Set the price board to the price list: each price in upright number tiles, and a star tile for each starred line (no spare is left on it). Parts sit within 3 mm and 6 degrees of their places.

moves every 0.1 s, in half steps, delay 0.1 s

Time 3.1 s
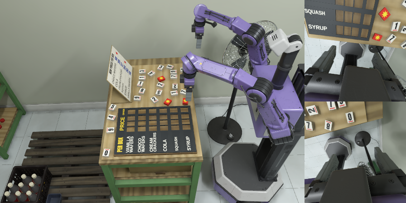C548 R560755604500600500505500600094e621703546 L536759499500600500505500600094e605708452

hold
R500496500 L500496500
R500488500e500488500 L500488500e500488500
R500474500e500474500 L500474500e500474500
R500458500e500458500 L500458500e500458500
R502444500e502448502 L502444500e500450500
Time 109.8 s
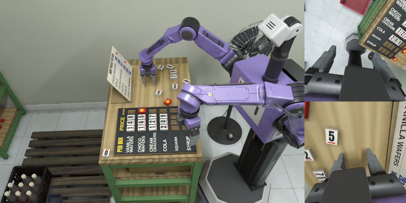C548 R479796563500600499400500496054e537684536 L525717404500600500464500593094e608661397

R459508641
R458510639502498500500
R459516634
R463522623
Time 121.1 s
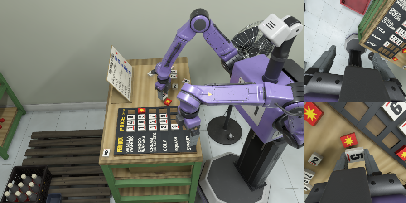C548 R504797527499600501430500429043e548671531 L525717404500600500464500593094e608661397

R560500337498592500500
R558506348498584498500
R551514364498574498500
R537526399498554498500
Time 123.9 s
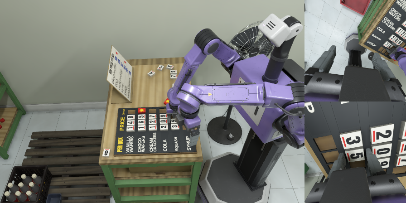C548 R518805488499600500400499498054e552674496 L525717404500600500464500593094e608661397

R478452576500486500500
R468462606500480500500
R461474622500476500500
R459486631500474498500
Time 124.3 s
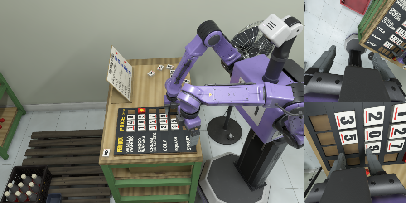C548 R514797500499600500401499490054e555669503 L525717404500600500464500593094e608661397

R457492633500472500500
R457496635502470500500
R458498637502470500500e479512588
R458498637502470500500
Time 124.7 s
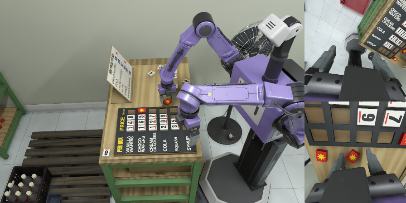C548 R507796521500600499403500474054e551668520 L525717404500600500464500593094e608661397

R458500637502470500500
R457502635502470502500
R457502635502470502500
R457504635502470500500
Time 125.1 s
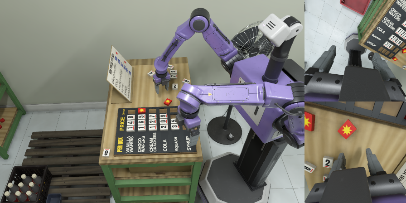C548 R500796543500600499409500458054e548671534 L525717404500600500464500593094e608661397

R457504635502470500500
R457506635500470500500
R457506635500470502500e496550580
R457508635500472502500
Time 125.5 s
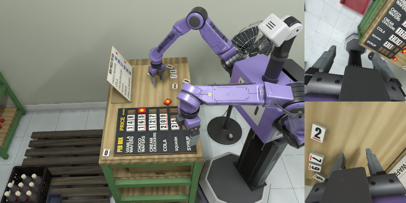C548 R493797565500600499417500444054e547678550 L525717404500600500464500593094e608661397

R459510634502472502500
R460516628502474500500
R464522615502478500500
R471530589500484500500
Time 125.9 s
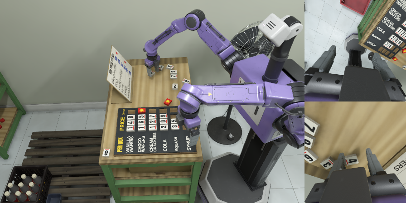C548 R487799586500600499427500431054e546688562 L525717404500600500464500593094e608661397

R481532559500488502500
R490526531
hold
hold
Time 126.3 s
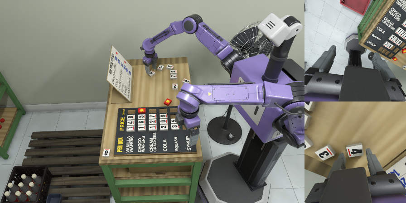C548 R483803596500600499432500427054e545698569 L525717404500600500464500593094e608661397

hold
hold
hold
R500514498
R502528498502500500500
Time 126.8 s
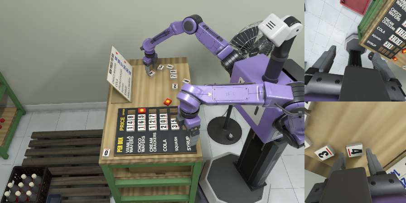C548 R483804596500600500432500427054e545698569 L525717404500600500464500593094e608661397

R504536499
R502532500
R502522500
hold
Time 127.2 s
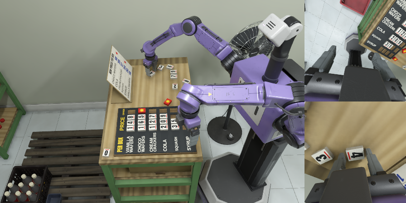C548 R484808596500600500432500427054e544701569 L525717404500600500464500593094e608661397

hold
R500500500500502500460
R500500500500500500460
R500500500500500500460
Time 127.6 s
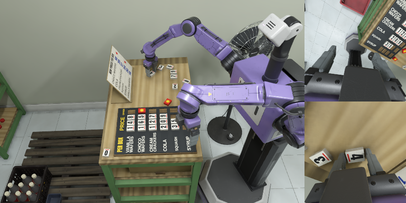C548 R484810596500600500432500427043e543702569 L525717404500600500464500593094e608661397

R500500500500500500490
R500496500500500500490
R502478498500502500490
R504456489
R514444458500508500500
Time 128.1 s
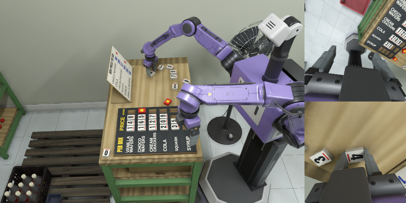C548 R484809596500600500432500427043e543701569 L525717404500600500464500593094e608661397

R526442424500516500500
R538454393500524500500
R545466377500528498500
R547478368500530498500e506426419
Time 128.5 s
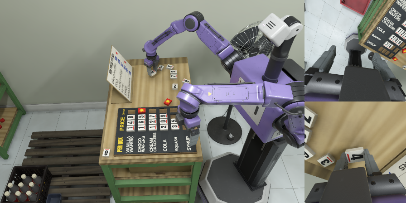C548 R487801586499600501427500432043e546690564 L525717404500600500464500593094e608661397

R549486366500532498500e503434414
R551490364498534498500e503442410
R551492364498534500500
R550494362498534500500
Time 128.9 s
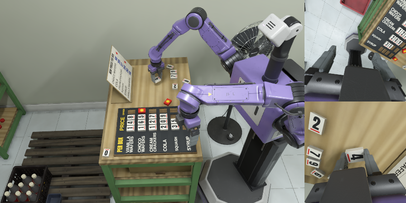C548 R494797565500600501416500446043e547678550 L525717404500600500464500593094e608661397

R548496362500534500500
R548496362500534498500
R549498364500534498500
R551500364498534498500
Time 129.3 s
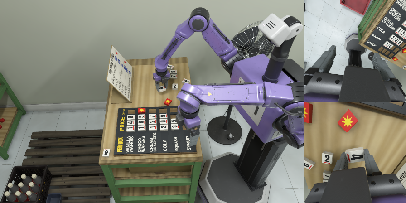C548 R502796543499600501407500463043e548671535 L525717404500600500464500593094e608661397

R551500364498532500500
R551502364498532500500e523488400
R549504364500530500500e527494399
R545510369500528498500e524500404
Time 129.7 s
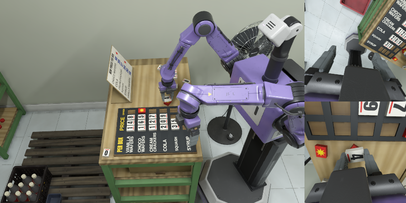C548 R510796521499600501402500481043e551668519 L525717404500600500464500593094e608661397

R541516380498526498500e520506416
R533524408498520498500e506514438
R522530438498514498500
R512526467
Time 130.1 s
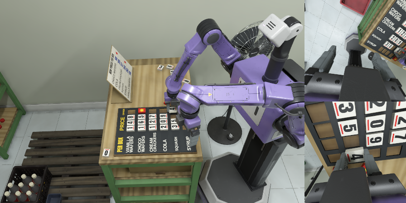C548 R517798502500600501400500496043e555669504 L525717404500600500464500593094e608661397

hold
hold
hold
hold
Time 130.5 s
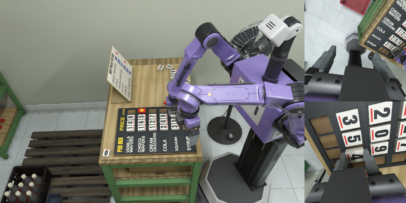C548 R518802498501600500400501499043e553671502 L525717404500600500464500593094e608661397

R498510502
R498518502
R498524502
R500520500
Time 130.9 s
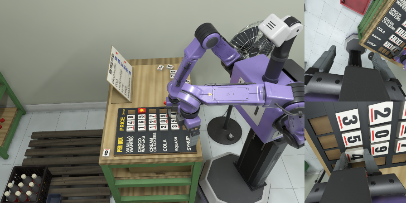C548 R518803498500600500400500499043e552671502 L525717404500600500464500593094e608661397

R500516500
R500512500
hold
hold
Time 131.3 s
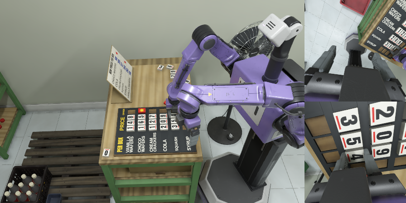C548 R518806498500600500400500499043e550673502 L525717404500600500464500593094e608661397

hold
R500500500500500500511
hold
hold
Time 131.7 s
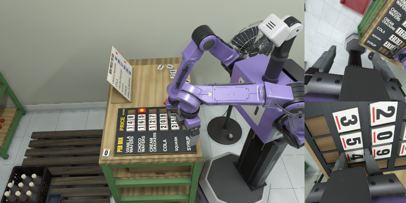C548 R518806498500600500400500499054e549674502 L525717404500600500464500593094e608661397

hold
R500496500
R500478502500496500500
R500458508500488500500
R491444536500462502500
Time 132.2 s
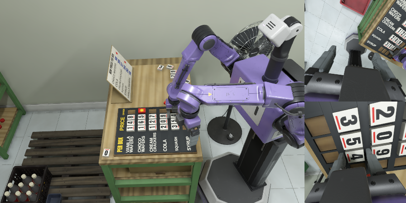C548 R518806498501600500400501498054e550673502 L525717404500600500464500593094e608661397

R481444571500434502500
R472464605500410500500
R468486625500396500496
R466510629500396500500e473512620
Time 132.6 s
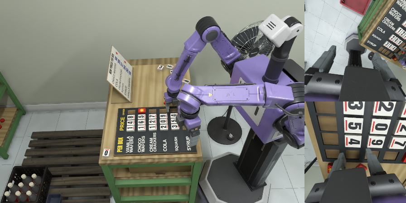C548 R516797506500600500405500469054e554667512 L525717404500600500464500593094e608661397

R468524618500404500500
R479534588502426500500
R487538556502450500500
R493530528502472502500
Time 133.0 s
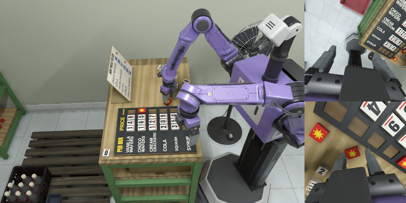C548 R510799526500600499434499425050e549670531 L525717404500600500464500593094e608661397

hold
hold
R500502500
R502500500500500500500
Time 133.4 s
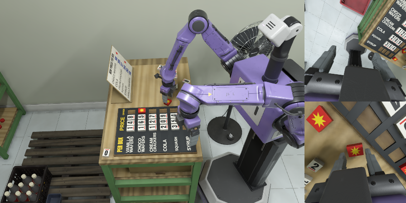C548 R510803529500600500444500417050e546673533 L525717404500600500464500593094e608661397

hold
R500508500
R502524500
R502536500
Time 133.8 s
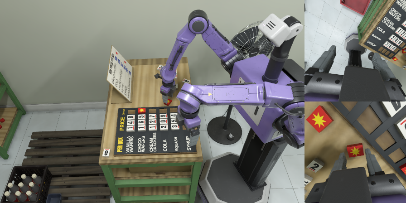C548 R510804529500600500444500417050e546673533 L525717404500600500464500593094e608661397

R502538500
R500528500
hold
hold
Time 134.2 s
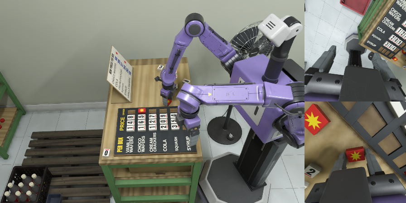C548 R510809529500600500444500417050e542677533 L525717404500600500464500593094e608661397

hold
R502500500500500500460
R500500500500500498460
R500500500500500498490
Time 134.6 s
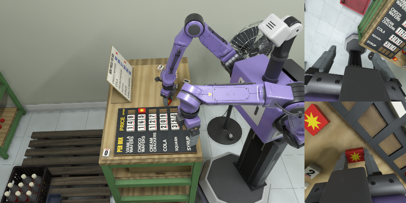C548 R510810529500600500444500417043e542677533 L525717404500600500464500593094e608661397

R500500500500500500490
R500488500500502500490
R500468500500504500500
R504446489500522500500
